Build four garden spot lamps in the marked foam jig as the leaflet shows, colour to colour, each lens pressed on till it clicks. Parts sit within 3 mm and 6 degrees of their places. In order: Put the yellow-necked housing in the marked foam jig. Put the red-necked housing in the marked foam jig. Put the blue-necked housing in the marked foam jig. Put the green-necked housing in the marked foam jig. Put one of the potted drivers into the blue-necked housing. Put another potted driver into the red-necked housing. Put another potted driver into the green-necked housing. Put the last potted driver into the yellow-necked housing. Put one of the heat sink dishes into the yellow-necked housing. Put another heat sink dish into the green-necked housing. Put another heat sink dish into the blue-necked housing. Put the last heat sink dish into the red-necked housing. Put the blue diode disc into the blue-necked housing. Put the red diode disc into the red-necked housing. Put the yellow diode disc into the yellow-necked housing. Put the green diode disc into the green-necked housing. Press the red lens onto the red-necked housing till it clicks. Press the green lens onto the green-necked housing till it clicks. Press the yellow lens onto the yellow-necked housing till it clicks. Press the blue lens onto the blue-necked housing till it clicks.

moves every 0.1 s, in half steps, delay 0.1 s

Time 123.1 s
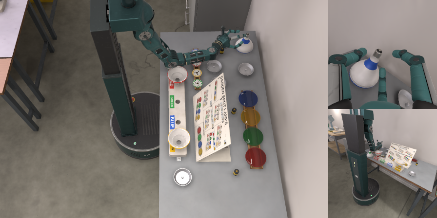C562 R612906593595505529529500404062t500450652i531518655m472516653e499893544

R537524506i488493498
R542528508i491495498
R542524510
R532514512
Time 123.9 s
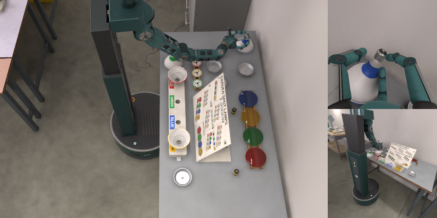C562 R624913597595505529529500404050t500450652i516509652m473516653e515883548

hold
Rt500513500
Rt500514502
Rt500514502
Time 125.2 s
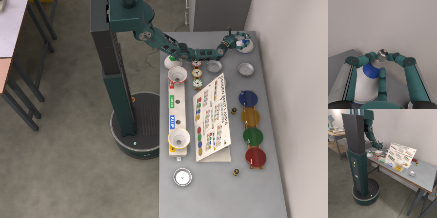C562 R624912597595505529529500404035t500474655i517510653m472516653e515883548

R500498500
R501478503503496503500
R499458508505494509500
R490452522508488526500t500511497i494497498m501499500
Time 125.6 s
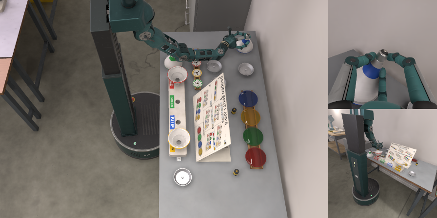C562 R624911597595506531531501405035t500474655i517510654m472516652e514884548

R479458537511482543500t500518494m502499500
R466468546514480552500t500524490m503498500
R453480551511482558500t500527488m504497500
R439490552509484563500t500528487m505497499
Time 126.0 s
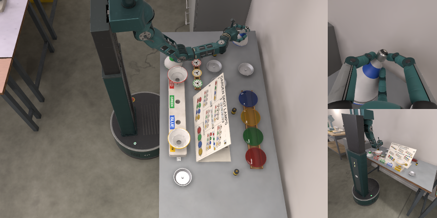C562 R619902605586528542539518410035t500473655i516509654m472516653e513885548

R432496553506486564500m506496499
R426500552502490564500
R422504550499492565500
R420510550495494564500
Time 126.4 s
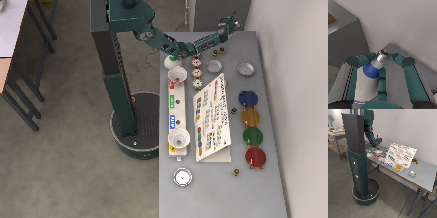C562 R604902616559562551534539414035t500474655i517510654m472516654e514883551

R419514549491496564500
R418520546486498564500
R414526544485498563500
R411530545483500562500
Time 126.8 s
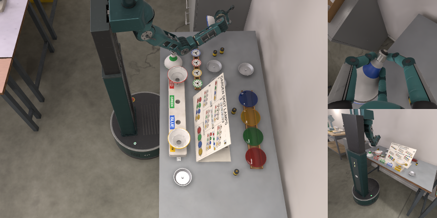C562 R585906627522585548516545412035t500474655i517510654m472516654e516879558

R408534544479500561500
R407540541477500560500
R410542538479502556500
R427536531483502543500
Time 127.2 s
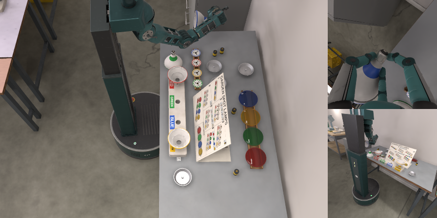C562 R564914636480592534497534406035t500474655i517510654m472516654e518874567

R447528520487502529500
R474516510493502515500
R492504503
hold
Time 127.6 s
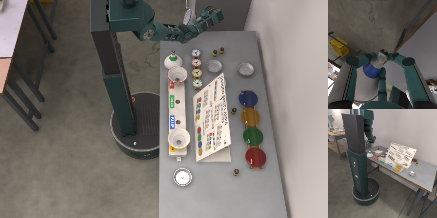C562 R551920641459588525489522403035t500474655i517510654m472516654e518870572

hold
B499500499
B494500494
B483500482
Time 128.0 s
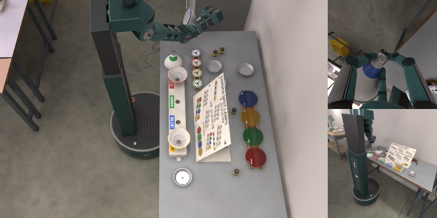C562 R551920641459588525489522403035t500474655i517510654m472516654e518871572

B470501467
R495494498 B458502451
R495494496 B449503443
R497496497 B443504437
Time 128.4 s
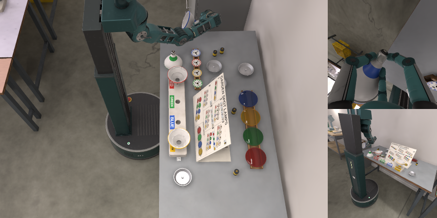C562 R547921632461588528482522404035t500474655i517510654m472516654e509870566

B439505433
B436505432
B437505435
B441505438
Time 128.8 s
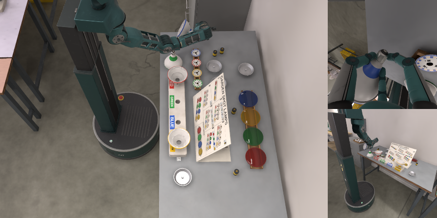C562 R538920609467588535464523410035t500474655i517510654m472516654e488870552

B447504445
B455504456
B465503468
B477502480
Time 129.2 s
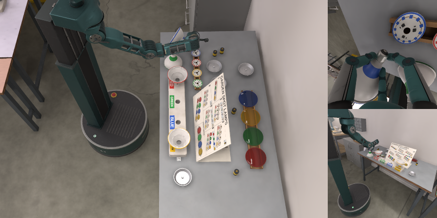C562 R525920591474588540449523417035t500474655i517510654m472516654e467871543

R502502502 B490502494
hold
hold
hold
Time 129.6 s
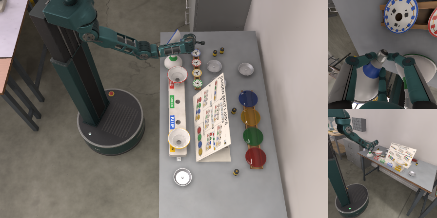C562 R521920589475588541446523419035t500474655i517510654m472516654e461871543

hold
hold
hold
hold
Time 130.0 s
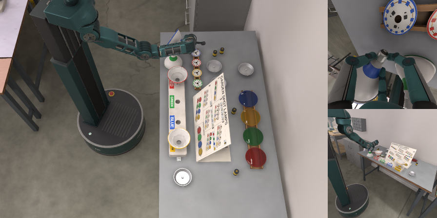C562 R521920589475588541446523419035t500474655i517510654m472516654e461871543

R504518500t500509498m501499499 B500500500
R504534500t500506498i496498498
R502540500t500506498i497498499m501500499
R500538500
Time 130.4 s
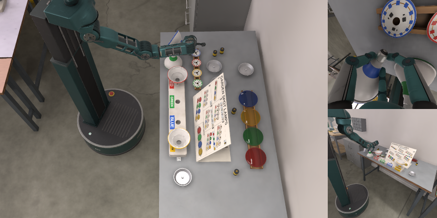C562 R522924589475588541446523419036t500472656i516509654m472516653e462870543

R500530500
R500520500t500508498m501500500
R500510500
hold
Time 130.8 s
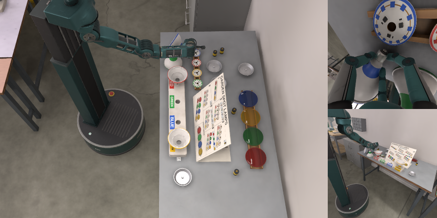C562 R522931589475588541446523419036t500472656i516509654m472516653e464867543

hold
Rt500494499
Rt500496499
Rt500496498
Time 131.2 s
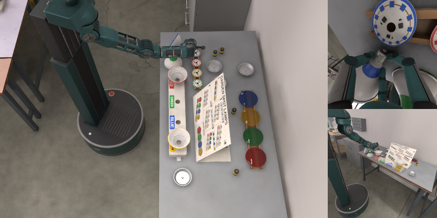C562 R522931589475588541446523419038t500469655i516509654m472516653e464867543

Rt500496498i498499499
Rt500492499i498499499
Rt500489501
Rt500489501
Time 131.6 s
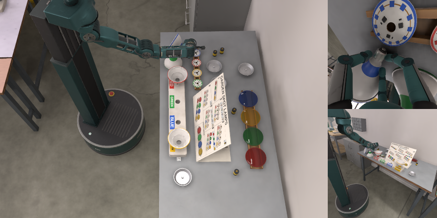C562 R522931589475588541446523419040t500462654i513508653m472516653e464867543

Rt500495500
Rt500500498
hold
Rt500502499
hold
R500498498t500508500i514508500m497502499
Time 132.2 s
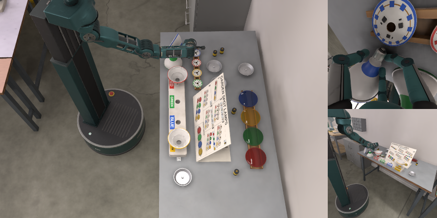C562 R522931589475588541446523419044t500456653i513507653m472516653e464867543

R502482492t500502500i523513500m492505499
R499462486498500498500t500495500i526515500m487507500
R497452486492496490500t500487500i522513500m485509500
R491450488481490483500t500483500i519511500m484509500
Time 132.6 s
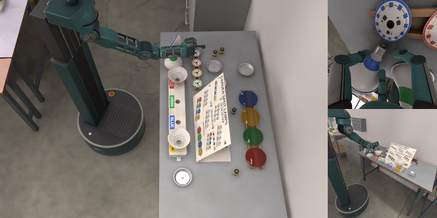C562 R522926587476589540447522419068t500456653i535520653m463521653e462870542

R484444493473488475500t500482500i517510500m484509500
R478438497468486468500t500482499i516509499m484509499
R468428510464486462500t500482499i516509499m484509499
R459422528462488460500t500487499i512507499m488507499
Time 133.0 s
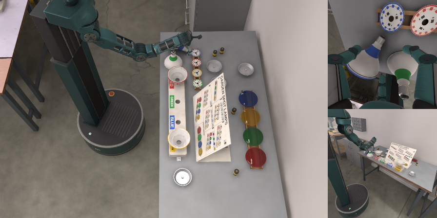C562 R519913585494598518459514410113t500434653i556532653m444532653e454877545

R448432549462488458500t500492500
R439452565460488458500m497502500
R436482571458490460500t500500501
R437508567458490462500t500501500
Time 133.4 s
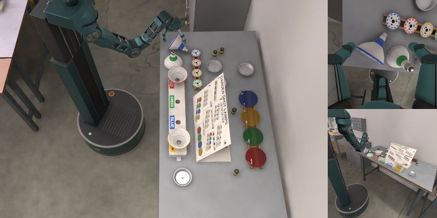C562 R508901595525596490469498405135t500423652i565538652m435538652e443883557

R449528553458488462500
R462544540458488460500
R475552525460486460500
R485554515460484460500
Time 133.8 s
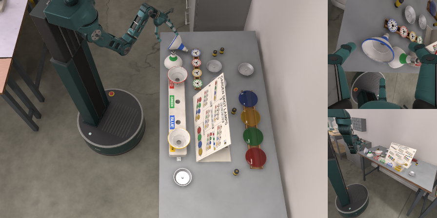C562 R498907606553577465473476407135t500424652i565538652m434538652e426889566

R490550505462484462500
R492542500466482464500
R492532500472484469500
R492522498479486479500
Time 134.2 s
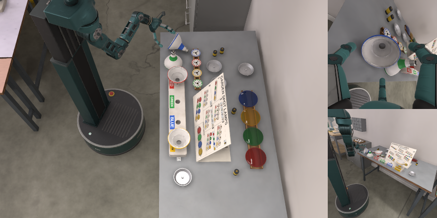C562 R496917607576547456475458413135t500424652i565538652m434538652e414894563

R496510498489492489500
hold
R500500500500500500500
hold
R500502500
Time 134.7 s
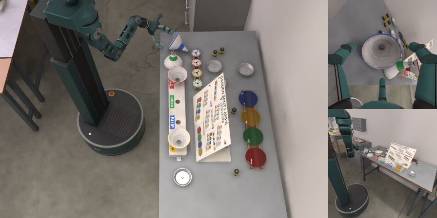C562 R496918607582538456476454415135t500424652i565538652m434538652e411896560

R510508495
R523514489
R533518484500498502500
R535518484
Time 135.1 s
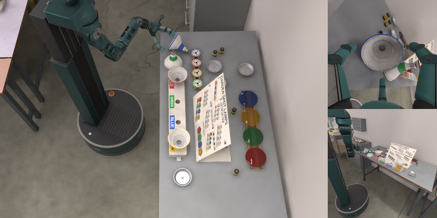C562 R499920605582538457476454415135t500424652i565538652m434538652e412896560

R527514487
R519510489
R512506493
hold
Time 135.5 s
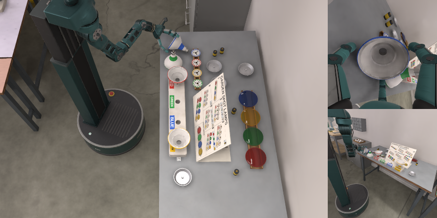C562 R505924602581539457477453415135t500424652i565538652m434538652e414895559

hold
Rt500502500i498499500m502499500
Rt500505500i495497500m505497500
Rt500505500
Ri495497500m505497500
Rt500502500i495497500m505497500
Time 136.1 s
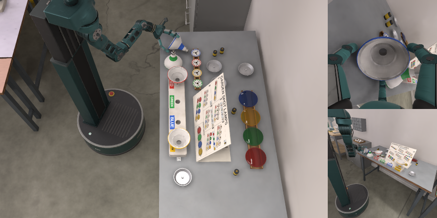C562 R505924602582539457477454414126t500428652i562536652m438536652e414895559

Rt500502500i495497500m505497500
Rt500503500i495497500m505497500
Rt500503500i500500501m505497500
Rt500504500m501499500
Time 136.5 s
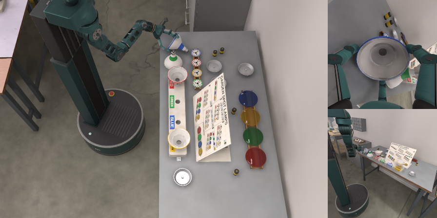C562 R505923602582539457477454414117t500432652i557533652m443533652e414895559

Rt500500501i497498501m503498501
Rt500507501i487492500m512493501
Rt500514501i478487500m521488500
R502498498t500519500i476486498m524486498
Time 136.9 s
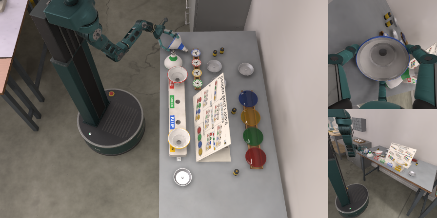C562 R505923602582539457477454414112t500433653i555532653m446531653e414895559

R506480496504504500500t500519500i477487499
R514454491510510501500
R533428476520524503500t500518500m523486498
R554412459530536502500t500517500m523486498
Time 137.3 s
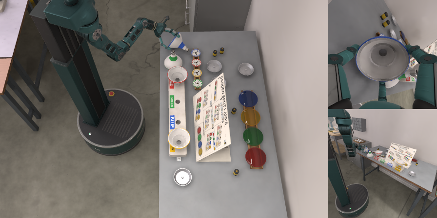C562 R507917601579542455473458413109t500434653i554531652m447531652e415895560

R565408443534540504500
R566414429534538504500i479487499m522486498
R562420417532538502500i479487499m522485498
R555428405530536502500t500518500i480488499m519487498
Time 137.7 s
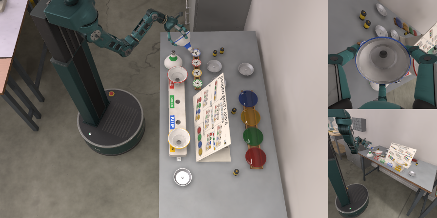C562 R521898587562557447448479417105t500435652i551529653m450529652e428889563

R545438394530534502500i483489499m518487498
R534448384530532504500i483489499m518487498
R524460379526530505500t500517500i483489499m518486498
R514468373524530505500i483488499m518486498
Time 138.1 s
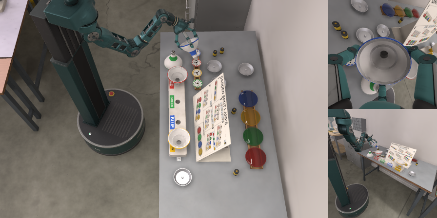C562 R529886563547571448429496430105t500435652i551529653m450529652e441884559

R504476372524528505500i483488499m518486498
R493484370524526505500i484488499m517485498
R485492371522526505500i484488499m517485498
R477498371522526505500i484487499m517485498
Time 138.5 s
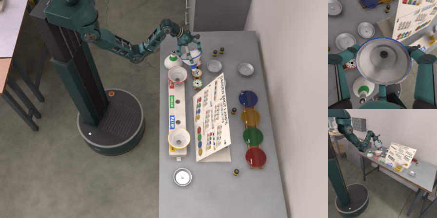C562 R529882534533582454416504446105t500435652i551529653m450529652e449882546

R472502373522526507500i484487499m517484498
R466508374524526509500i484487499m517484498
R462512376524526509500i484487499m516484498
R458514378524526509500i484487499m516483498
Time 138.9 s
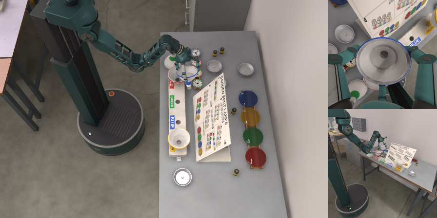C562 R522883507521591465407508465105t500435652i551529653m450529652e450881529

R452518378527528511500i484486499m516483498
R450520380529528511500i485486499m516483498
R450524384531530510500i485486499m516483498
R449526394531530512500i485486499m516482498
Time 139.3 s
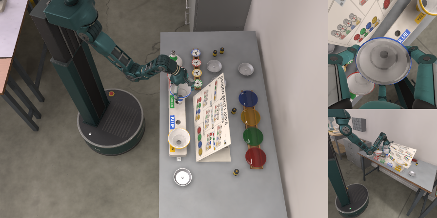C562 R511887481508598483401506487105t500435652i551529653m450529652e448879511

R462528422526524509500i485486499m515482498
R478526455518518505500i486486499m515482498
R491518482i486486499m515482498
Ri486486499m515482498
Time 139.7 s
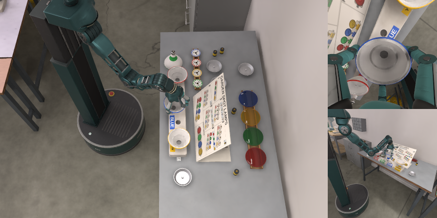C562 R503894466500600500400500504105t500435652i551529653m450529652e444876499

Ri486486499m515482498
R500500500500500500500i487486499m515481498
Ri487486499m515481498
R500498498i487486500m515481499
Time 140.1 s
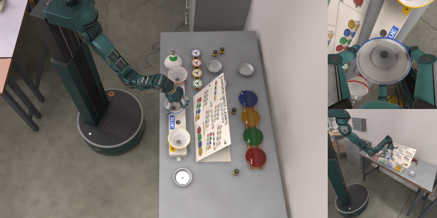C562 R503894466500600500400500504105t500435652i551529653m450529652e444877499

R509502482498500496500i487486500m514481499
R518508461497500490500i488486500m514481498
R522514451495500486500i488486500m514481498
R522518451495500486500i488486500m514481498
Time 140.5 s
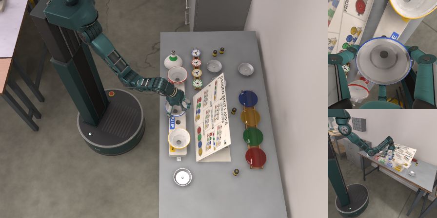C562 R506895461505600499400505504105t500435652i551530653m450529652e444876497

R514522467497500490500i488486499m514481498
R505526488i488486499m514480498
R500534500498500498500i488486499m514481498
R500538502t499517501i489486500m514481498
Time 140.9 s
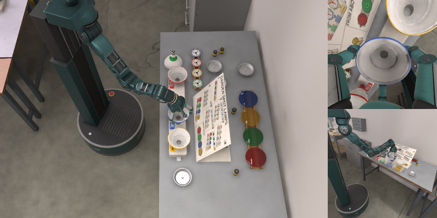C562 R509901455511599497401511504105t500435652i551529653m450529652e442876495

R500536500t499517501i489486500m514481498
R500530500t499517501i489486500m514481499
R498518500i489485499m514481498
Rt499517500i489485499m514481498
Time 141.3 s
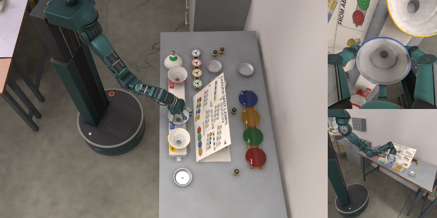C562 R509908455511599497401511504105t500435652i551530653m450529652e440879497

Rt499517500i489485499m514481498
R500502500t499517501i490485500m514481499
Rt499514501i491488500m513485499
Rt500506500i496495500m505493500
Rt500499500i501500500m499500500
hold
Rt500499500i501501500m499501500
Rt500499500i502501500m499501500
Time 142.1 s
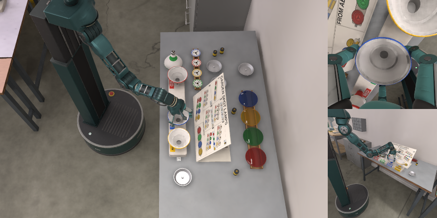C562 R509908455511599497401511504109t500432652i552530652m448530652e439879497

Rt500497500i504503500m496502500
Rt500492500i509505500m490506500
Rt500494500i509505500m490506500
Rt500498500
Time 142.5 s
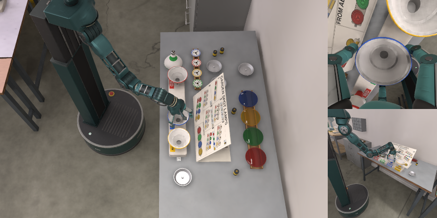C562 R509908455511599497401511504122t500427652i559534653m442534652e439879497

hold
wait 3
R500498500
R498482500
R496460502
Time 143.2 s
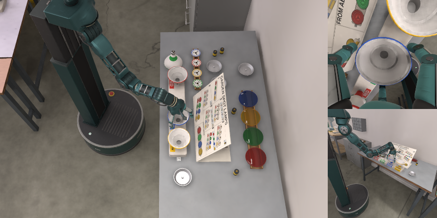C562 R509908455511599497401511504129t500427652i563536653m437536652e439879497

R492450508498494496500
R489454517494484490500
R484466537487472481500
R479476557481462473500
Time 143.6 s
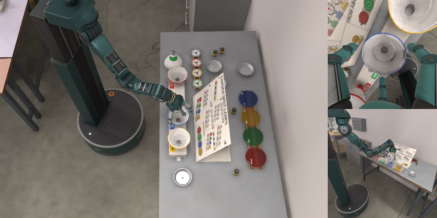C562 R507899457515599495401515498129t500427652i563536653m437536652e439879497

R474488575478454469500
R468496586478452467500
R467502594478452467500
R467508598478452467500
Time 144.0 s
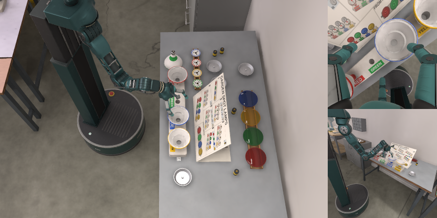C562 R503895472540591488413533464129t500427652i563536652m437536652e426890507

R467512602478454465500
R465514606478454463500
R466516610478454463500
R468516612478454463500
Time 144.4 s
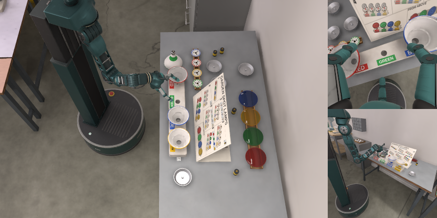C562 R496897494566575492442543430129t500427652i563536652m437536652e408899523

R474516609478456463500
R477516607478456463500
R483516607480456461500
R489514605480458459500
